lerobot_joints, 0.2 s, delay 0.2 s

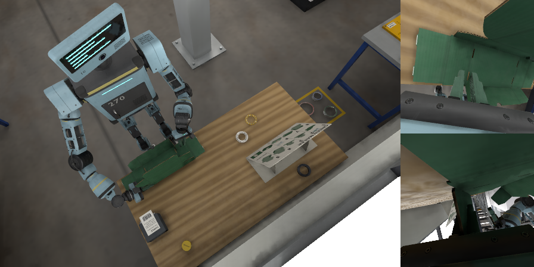R joints 51 29 -56 49 130 -70 75, 504 -151 48, 0 94 -35, -100 0 1, 2. L joints 24 14 -20 118 31 -103 35, 411 136 116, 26 -31 -92, -2 -95 31, 14. Torso joints 515. Base. Camera 911 66 1435, -35 14 -93, 53 84 -7
{"right_j1.pos": 51.0, "right_j2.pos": 28.9, "right_j3.pos": -56.1, "right_j4.pos": 48.8, "right_j5.pos": 129.8, "right_j6.pos": -70.3, "right_j7.pos": 74.8, "right_grip.pos": 2, "left_j1.pos": 23.6, "left_j2.pos": 14.3, "left_j3.pos": -20.3, "left_j4.pos": 117.5, "left_j5.pos": 30.5, "left_j6.pos": -102.8, "left_j7.pos": 35.1, "left_grip.pos": 12, "t1.pos": 514.9, "forward.pos": 0.0, "left.pos": 0.0, "turn_left.pos": 0.0}

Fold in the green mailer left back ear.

{"right_j1.pos": 51.0, "right_j2.pos": 29.1, "right_j3.pos": -56.2, "right_j4.pos": 49.2, "right_j5.pos": 129.5, "right_j6.pos": -69.8, "right_j7.pos": 74.8, "right_grip.pos": 0, "left_j1.pos": 26.3, "left_j2.pos": 15.5, "left_j3.pos": -5.3, "left_j4.pos": 93.9, "left_j5.pos": 54.9, "left_j6.pos": -94.8, "left_j7.pos": 17.4, "left_grip.pos": 12, "t1.pos": 514.9, "forward.pos": 0.0, "left.pos": -0.1, "turn_left.pos": 0.0}
